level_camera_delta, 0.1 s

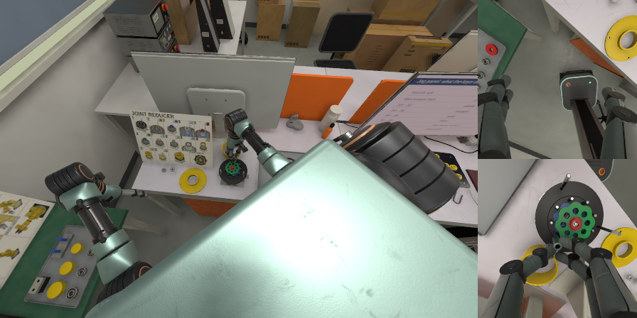R -18 740 441, -4 99 -11, -78 -9 -62, 0, tips 0 -10 145, 12 10 148, -12 4 145. L -429 644 170, 0 100 0, 88 0 47, 126, tips 0 75 145, 12 -74 147, -12 -74 147. Base. Camera 886, 0 87 49, 100 0 0

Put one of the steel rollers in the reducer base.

R500506501501500500499t500505498i500492497m500500500 L501500500 B500500500
